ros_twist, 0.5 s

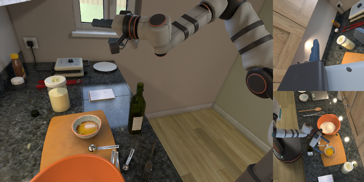R 574 -402 452, 80 -59 -8, -49 -58 -64, 96. Camera 552 118 532, -22 -82 -54, -98 19 11

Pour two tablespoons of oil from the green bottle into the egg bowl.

twist: {linear: {x: -0.156, y: -0.095, z: -0.009}, angular: {x: -0.13, y: 0.00, z: -0.90}}
gripper: {position: 0.096}
